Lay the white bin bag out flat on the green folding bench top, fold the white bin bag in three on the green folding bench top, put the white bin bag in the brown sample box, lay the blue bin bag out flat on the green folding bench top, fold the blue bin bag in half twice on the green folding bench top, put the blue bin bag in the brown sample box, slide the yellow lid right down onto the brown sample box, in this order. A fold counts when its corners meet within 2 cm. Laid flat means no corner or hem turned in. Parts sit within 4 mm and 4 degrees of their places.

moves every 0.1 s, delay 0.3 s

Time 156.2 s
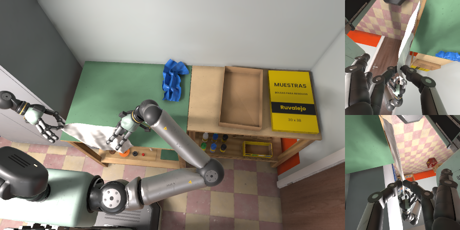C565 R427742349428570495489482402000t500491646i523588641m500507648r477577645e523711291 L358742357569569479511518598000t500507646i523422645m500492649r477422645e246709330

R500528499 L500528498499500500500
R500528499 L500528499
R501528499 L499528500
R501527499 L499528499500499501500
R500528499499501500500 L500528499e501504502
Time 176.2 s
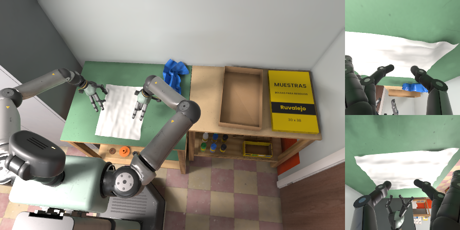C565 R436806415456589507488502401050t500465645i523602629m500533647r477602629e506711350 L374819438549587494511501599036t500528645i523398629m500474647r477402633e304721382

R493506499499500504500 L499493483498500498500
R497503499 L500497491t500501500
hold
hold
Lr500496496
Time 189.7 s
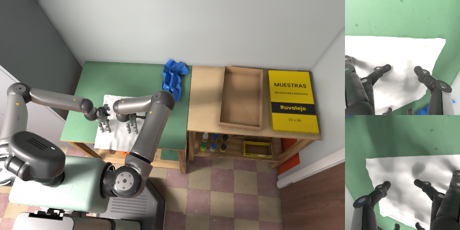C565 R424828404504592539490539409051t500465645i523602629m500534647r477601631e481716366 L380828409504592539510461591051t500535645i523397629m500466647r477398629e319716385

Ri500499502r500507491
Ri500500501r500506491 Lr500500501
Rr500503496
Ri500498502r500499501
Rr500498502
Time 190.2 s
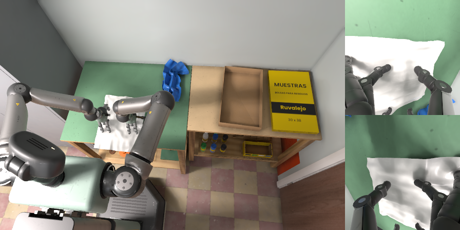C565 R424829404504592540490540409051t500465645i523603628m500534647r477605627e480717367 L380828409504592539510461591051t500535645i523397628m500466647r477398629e319716385

Ri500497502r500499501 Li500503503
Ri500497502r500499501
Ri500497502
Ri500498502 Li500502501
Rr500499500 Li500503502
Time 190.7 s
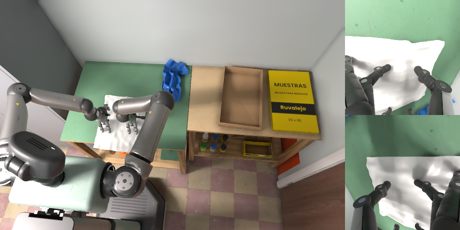C565 R424829404504592539491540409051t500465645i523604628m500534647r477604628e480716367 L380828409504592539510461591051t500535645i523397629m500466647r477397629e319716385

Li500502502r500502501
Ri500498502
Ri500498502r500499500 Lr500503503
Rr500500499 Lr500505504
R500501500r500500498
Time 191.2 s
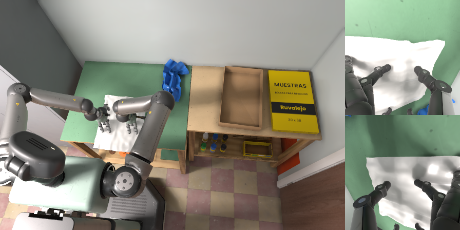C565 R424829404504592539491539409051t500465645i523603629m500534647r477602629e480716367 L380828409504592539510461591051t500535645i523397629m500466647r477397629e319716385

Rr500501497 Li500501501r500503503
Rr500502496 Lr500497497
Rr500502495 Li500501500
Ri500499501r500504494 Lr500496496
Rr500505493 Li500500499
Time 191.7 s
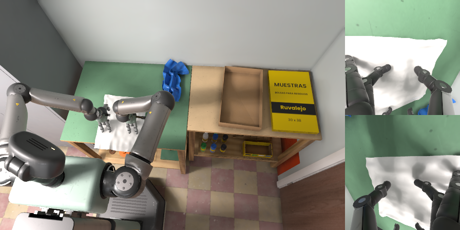C565 R424828404504592539491539409051t500465645i523602630m500534647r477601631e480716367 L380828408504592539510461592051t500535645i523398630m500466647r477401633e319716385

Rr500506492 Lr500496496
Rr500506491 Li500499498r500496495
Rr500507490 Li500498497r500496495
Rr500505493 Li500498497r500496495
Ri500498501r500499500 Li500498496r500496494
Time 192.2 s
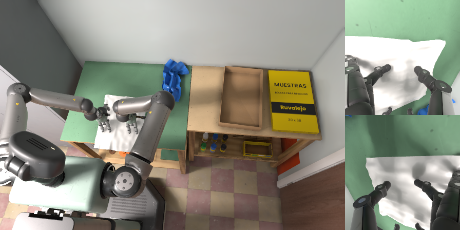C565 R424828404504592540490540409051t500465645i523603629m500534647r477603629e480716367 L380828409504592539510461592051t500535645i523399631m500466647r477400632e319716385

Rr500497503 Li500498495r500496494
Li500497494r500496494
Li500496494r500496493
Li500495493r500495492
Rr500501498 Li500495492r500494491
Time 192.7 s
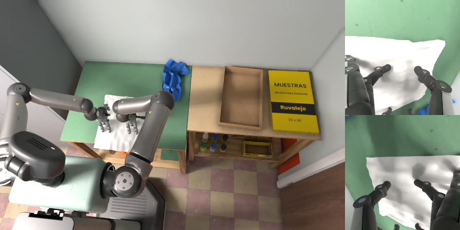C565 R424829404504592540491540409051t500465645i523603629m500534647r477603629e480716367 L380828409504592539510461592051t500535645i523399630m500466647r477399630e319716385

Li500494492r500493491
Li500494491r500494491
Ri500499502r500502497 Li500495492r500494491
Rr500503497 Li500495492r500495491
Rr500503496 Li500496493r500495492
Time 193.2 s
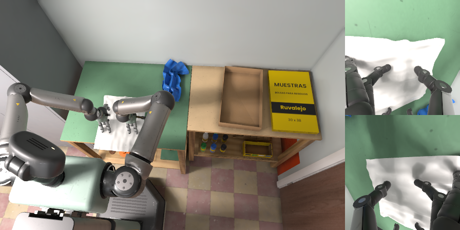C565 R424829404504592539491540409051t500465645i523602629m500534647r477602629e480716367 L380828409504592539510460591051t500535645i523395627m500466647r477395627e319716385

Rr500503496 Li500496493r500496493
Ri500499501r500502496 L500501498i500497494r500497493
Rr500502496 Li500497494r500497494
Rr500503495 Li500498495r500497494
Rr500504494 Li500498495r500498495
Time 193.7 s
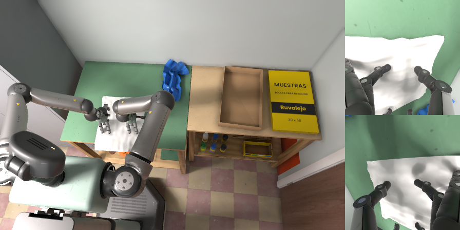C565 R424828404504592539491540409051t500465645i523602629m500534647r477603629e480716367 L380828409504591540510460591051t500535645i523391623m500466647r477391623e319716385

Rr500505493 Li500499496r500498495
Rr500506492 Li500499496r500498495
Rr500507491 Li500499496r500498495
Rr500503496 Li500499496r500498495
Ri500499500r500501500 Li500499496r500498496
Rr500499501 Li500499496r500499496
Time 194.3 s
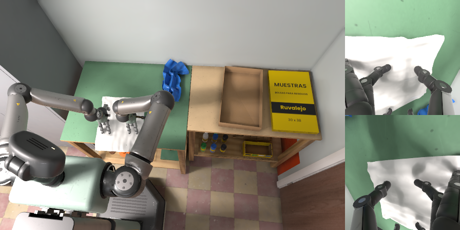C565 R424828404504592540491540409051t500465645i523603629m500534647r477604627e480716367 L380829409504592540510460591051t500535645i523391622m500466647r477391623e319716385

Rr500498501 Li500499496r500499496
Rr500498502 Li500499497r500499496
Li500499497r500498496
Ri500498502r500498502 Li500499497r500498496
Li500499497r500498496
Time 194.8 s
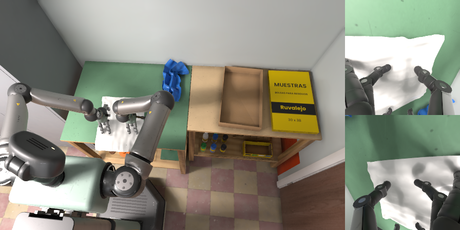C565 R424829404504592540491540409051t500465645i523603628m500534647r477604628e480716367 L380829409504592540510460591051t500535645i523391623m500466647r477392623e319716385

Rr500498502 Li500499497r500498496
Ri500498502r500498502 Li500499497r500498496
Li500499497r500498496
Rr500497502 Li500499497r500498496
Li500499497r500498496
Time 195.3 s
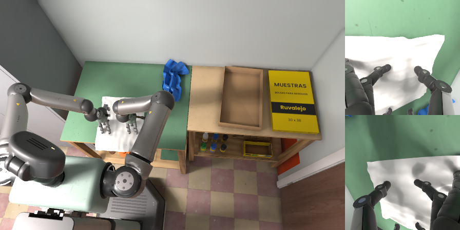C565 R424829404504592540491540409051t500465645i523603629m500534647r477604628e480716367 L380829409504592540510460591051t500535645i523392623m500466647r477392623e319716385

R501501500 L501500501i500499497r500498496
R502501500501502500500r500498502 L502500503501501500500i500499497r500498496
R503500500501503500500 L503500505501503500500i500499496r500498495
R503500500502504500500 L504500506501504499500i500499496r500498495
R503500500502504499500 L503500506501504499500i500499496r500498495
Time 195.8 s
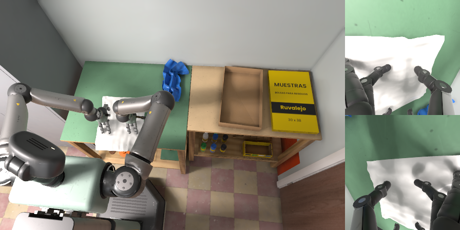C565 R424829404504592539490540409051t500465645i523602629m500534647r477602629e480716367 L381828409504592540510460591051t500535645i523392624m500466647r477392624e319716385

R502499500501503499500r500499501 L503499505501503500500i500499496r500498495
R501497500 L502497503i500499496r500498495
R501493500i500500501 L501493500i500498496r500500498
R500487498i500501499r500501500 L500486498i500501501r500503503
R499481496501500500500r500501499 L499480496i500503503r500504504e499486499
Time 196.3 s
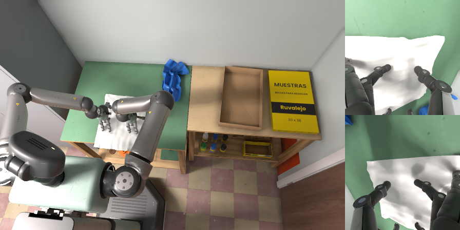C565 R426828405507592539485540409051t500465645i523601630m500534647r477602630e480717367 L382828412507592539515460590051t500535645i523393624m500466647r477392624e319716385

R498476495501499500500 L498476493501499500500i500503503e498483498
R498475494 L497476491e495483497
R498479495500499500500r500503497 L498480493500499500500i500499499r500498498
R499486496500499500500 L498486495500499500500
L499493497500499500500
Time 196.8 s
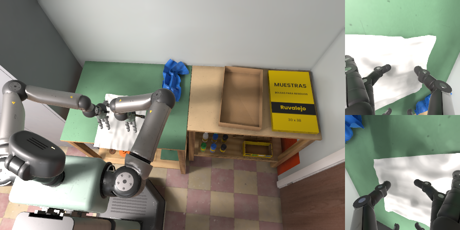C565 R425821404507591540485541410051t500465645i523602629m500534647r477601631e481712366 L382820411507591540515459590051t500535645i523398629m500466647r477399630e318710384

hold
hold
R500499499
R500499497500499500500 L499499497
R500498494501498502500 L498499494500501498500
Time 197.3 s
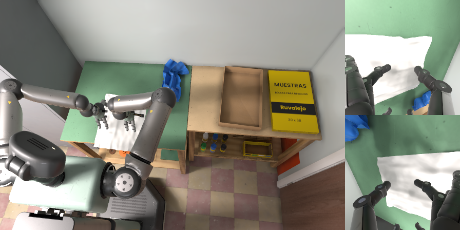C565 R425814403506591541486541410051t500465645i523602629m500534647r477600631e482708365 L381814409506591541513459590051t500535645i523399630m500466647r477399631e317706383

R501498488502497505500 L496498489501503495500
R502497480503495508500e529501485 L492497481501504491500
R503497473504493510500 L489496474501506488500
R503496468505492513500 L487496468501507486500
R503496464506491515500 L486496465501508485500
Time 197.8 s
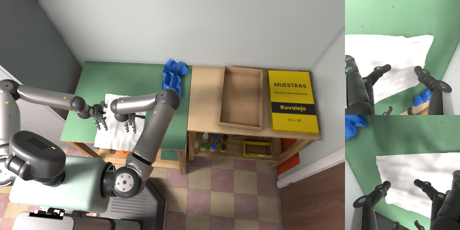C565 R425814399500591542488542410051t500465645i523602629m500534647r477600631e486708363 L381814406512590541514458589051t500535645i523399630m500466647r477399631e313706383

R503495464506490515500 L487495466501508485500e428532462
R503496464506490515500e557533432 L487496466501508484500e426539448
R503496465506490515500e550536423 L485496465502508484500e430538437
R503496466506490515500e538530422 L485496466502508484500e445530433
R504496466506490515500e527524422 L486497467501508484500
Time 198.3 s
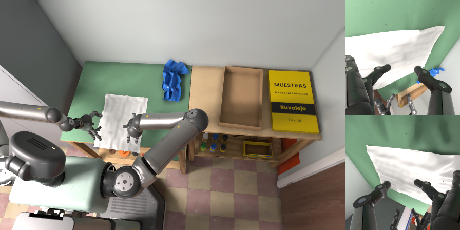C565 R426812381470583548490547412051t500464645i523602629m500534647r477600631e514715343 L375812388541583539514452587051t500536645i523399630m500466647r477399631e281715370

R504498466507491514500e518515431 L487498467502508484500
R503501468509492512500e509507446 L490500469505507486500e476511448
R501504470511493509500e504507459 L491505471508506489500e485510459
R500510473513495505500e501510473 L493511472511504492500e492511474
R498515475515497502500e498515488 L496514475515502494500e498516488
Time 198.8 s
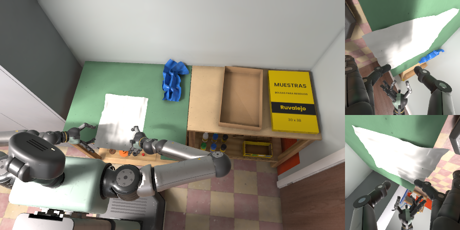C565 R428809363443565549491555417051t500464645i523602629m500534647r477601631e533729302 L368809369568565534510445583051t500536645i523399630m500466647r477399631e252729335

R498518477517499500500e496522498 L497517477517501496500e503522496
R498519479518500498500e494528503 L497519479518500497500e506529500
R498519481519500497500e492533504 L497520481518500498500e509533502
R498518485519500498500e490535503 L498518485518500498500e511534502
R498518489519500498500 L499517489518500497500e513535500
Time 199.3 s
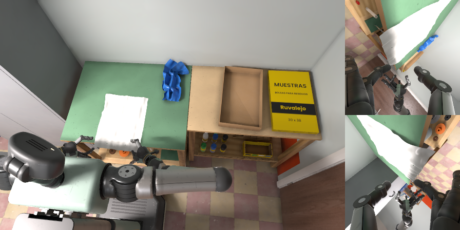C565 R427816349436547560492575434052t500464645i523602629m500534647r477601631e534736290 L366816356577546545507425566051t500536645i523399630m500466647r477399631e249737322

R499518492518500498500 L499517492518499497500e514536497
R499517494518500498500 L499517494518499498500
R499518495518501498500 L500518494518499498500
R500519497517501498500 L500519497518499498500
R500522499516500498500 L500522499517500498500
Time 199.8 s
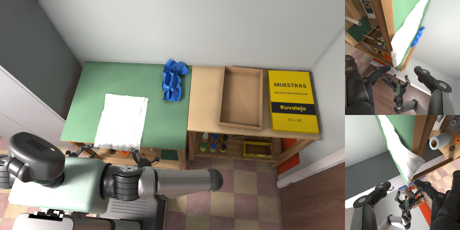C565 R427826343437526573496593464052t500464645i523602629m500534647r477601631e528755292 L365826350578525557504407536051t500536645i523399630m500466647r477399631e255755322

R500522501514500498500 L501522501514500498500
R500520503512501498500 L501520503511499498500
R500515503508501499500e485519493 L501515502508499499500e513518490
R500509501504500500500e492510492 L500510501505500500500e506510490
R500504499
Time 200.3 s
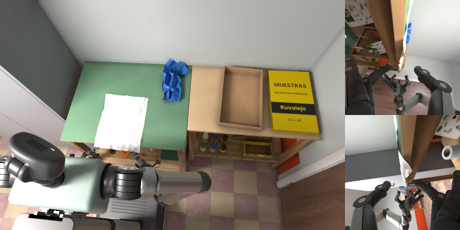C565 R427837343437504578500600494052t500464645i523602629m500534647r477601631e517773293 L365837349578504562501400506051t500536645i523399630m500466647r477399631e266774321

hold
hold
hold
hold
R502500506502500499500t500501500m500499500r500502498 L500498507499500500500t500499500i500499499m500501500r500498498
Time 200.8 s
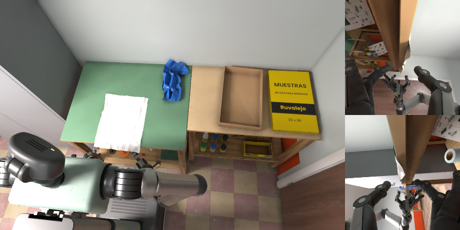C565 R426840343438500578500600500052t500464645i523602629m500534647r477601631e513779291 L365840350578500562500400500051t500536645i523399630m500466647r477399631e269779317

R503499513t500504500m500496500 L500496514497500500500t500496500m500504500
R503499515502500500500i500499501m500495499r500501499 L500494517497500500500t500495500m500505500
R504499515502500500500t500501500i500501500m500499500r500503498 L500494517497500500500t500495500m500505500
R503499514502500500500t500501500m500499500 L500494516497500501500t500495500m500505500
R503499513502500499500t500505499i500498502m500494499r500501499 L500494515497500501500t500497499m500504499r500498498
R502499507502500499500t500501500i500499500m500499500r500502499 L500497509t500494499i500502501m500509498r500501501
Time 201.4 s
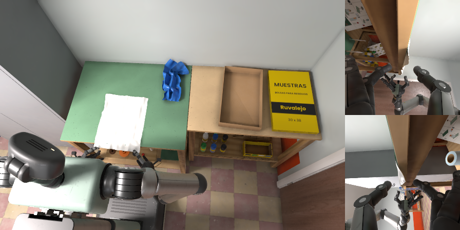C565 R427840347438499578500600502048t500466645i523602629m500532647r477600632e513779293 L365839354578502562500400502048t500534645i523399631m500468647r477400631e268777320

R501499502 Lt500499500i500498498m500501500r500497498
Lt500497500i500498498m500504500r500498498
Rt500501500m500499500 Lt500499500i500495496m500499501r500497497
Rt500505500i500501500m500496500 L500499499t500496500m500503500
Lt500496500m500504500
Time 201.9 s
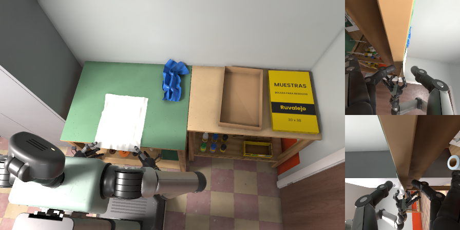C565 R429840353437496578501600505042t500469645i523601630m500528646r477603629e512779295 L365837362578505562501400507032t500527644i523402633m500477646r477401632e266773322

Rt500505500m500496500 Lt500496500m500504500
Rt500505500m500496500 Lt500496500m500504500
Rt500505500m500496500 Lt500496500m500504500
Rt500505500m500496500 Lt500496500m500504500
Rt500505500m500496500 Lt500496500m500504500
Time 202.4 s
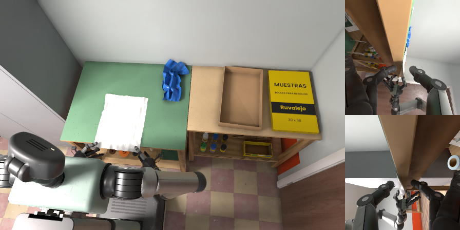C565 R429840353438497578501600505036t500472645i523603628m500526646r477602630e512779294 L365837362578505562501400507027t500524645i523398630m500479646r477401632e266773322

Rt500505500m500496500 Lt500496500m500504500
Rt500505500m500496500 Lt500496500m500504500
Rt500505500m500496500 Lt500496500m500504500
Rt500505500m500496500 Lt500496500m500504500
Rt500505500m500496500 Lt500496500m500504500
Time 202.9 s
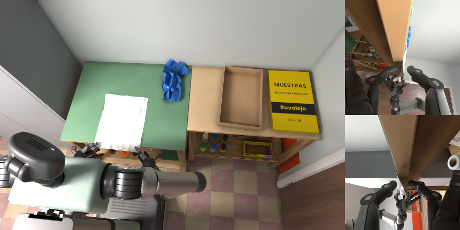C565 R429840353438497578501600505024t500479645i523603629m500520646r477602630e512779294 L365837362578505562501400507016t500519645i523398629m500485646r477401632e266773322

Rt500505500m500496500 Lt500496500m500504500
Rt500505500m500496500 Lt500496500m500504500
Rt500505500m500496500 Lt500496500m500504500
Rt500505500m500496500 Lt500496500m500504500
Rt500505500m500496500 Lt500496500m500504500
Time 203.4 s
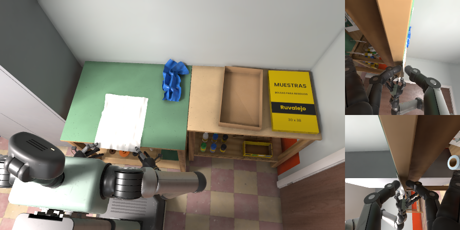C565 R429840353438497578501600505010t500486645i523603629m500514646r477602630e512779294 L365837362578505562501400507004t500513645i523398629m500491646r477401632e266773322

Rt500505500m500496500 Lt500495500m500505500
Rt500505500m500496500 Lt500494500m500506500
Rt500506500m500495500 Lt500496499m500504499
Rm500494499 Lt500494497i500501500m500509496
Rt500503499m500496499 Lt500491496i500504503m500514494r500501500
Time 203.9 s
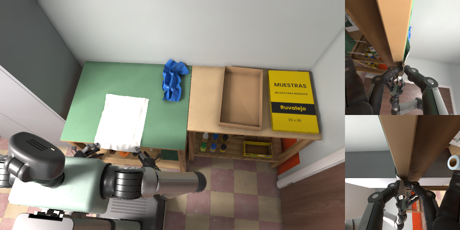C565 R429840353438496578501600505000t500492645i523603629m500509647r477602630e512779294 L365837362578505562501400507000t500510646i523398629m500493648r477401632e266773322

Rt500508496i500499501m500490496r500499500 Li500506505r500503503
Rt500510495i500495504m500487494r500496503 Li500506505r500504503
Ri500494505m500487495r500494505 Li500506505r500503502
Rt500509496i500494505r500496504 Li500506505r500503502
R500499499i500494505r500498502 Li500507505m500513494r500505503
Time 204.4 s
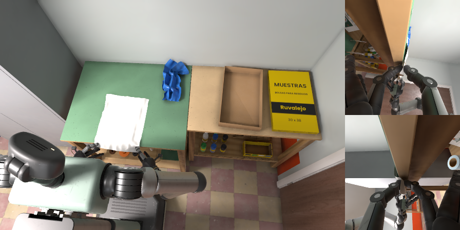C565 R429840353438497578501600505000t500493646i523602630m500509648r477600632e512779294 L365837362578505562501400507000t500510646i523402633m500494648r477404635e266773322

Ri500494505r500498501 Lr500506504
R500499499i500494504r500497502 Li500502501r500506503
Ri500497502r500497502 Li500502501r500505503
R500498499r500496503 Li500503502r500504502
Ri500497502 Li500504502r500504502
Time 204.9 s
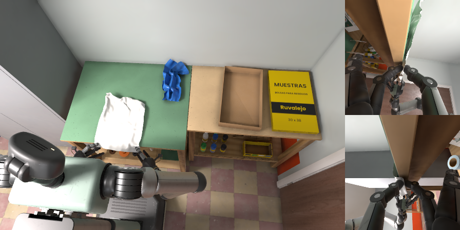C565 R429840353438497578501600505000t500494646i523593637m500509648r477592638e512779294 L365837362578505562501400507000t500510646i523411640m500494648r477411640e266773322

Rr500498501 L500499499
Rr500502498
Rr500502498 Li500503501
R500499499r500499501
Rr500495503
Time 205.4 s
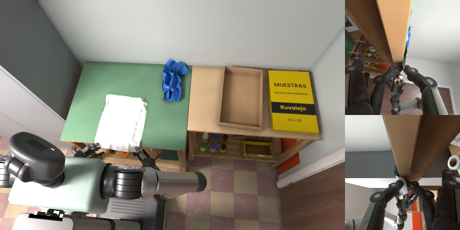C565 R429840353438497578501600505000t500494646i523588640m500509648r477588641e512778294 L365837362578505562501400507000t500510646i523415642m500494648r477417643e266773322

R500498500r500496502
Rr500501499
R500499499r500499500
Rr500497501
R500499499r500497502
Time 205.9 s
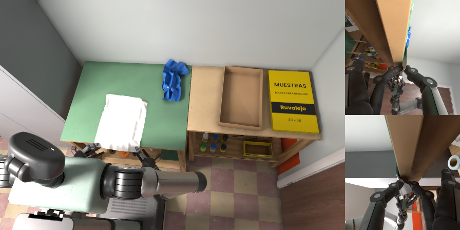C565 R429839353438496578501600505000t500494646i523588641m500509648r477585642e513778295 L365837362578505562501400507000t500510646i523418643m500494648r477417643e266773322

Rr500497501
R500498499
hold
hold
hold
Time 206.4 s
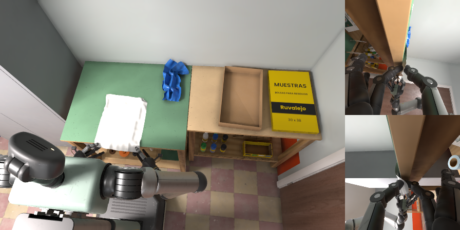C565 R429839353438497578501600505000t500494646i523588641m500509648r477583643e513778294 L365837362578505562501400507000t500510646i523418643m500494648r477417643e266773322

hold
hold
hold
hold
hold
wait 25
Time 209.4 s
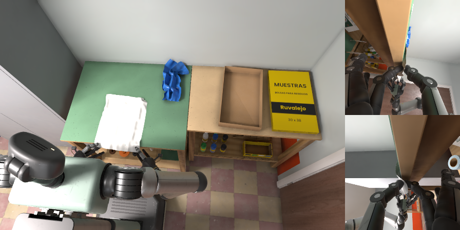C565 R429839353438497578501600505000t500494646i523588641m500509648r477582643e513778294 L365837362578505562501400507000t500510646i523418643m500494648r477417643e266773322

hold
hold
hold
hold
R499498498498500501500 L499498499
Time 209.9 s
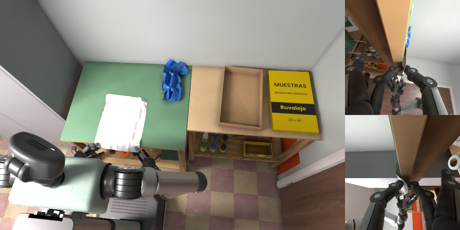C565 R429839353438496578501600505000t500494646i523588641m500509648r477582643e513778294 L365837362578505562501400507000t500510646i523418643m500494648r477417643e266773322

R498496497496500501500t500511495m500484493r500499501 L498497497t500488495i500501501m500517492r500502501
R497494496494500501500t500512494i500498501m500483492r500498501 L497496495i500502501r500503502
R495492493492500501500r500497502 L496495493498500500500i500503502m500518491r500504502
R494490491491500501500i500498501 L493493491497500500500i500503502
R492489490491500501500i500497501r500498501 L491491490496500500500t500488495
R491490490493500501500i500497501 L491491490495500501500i500502501
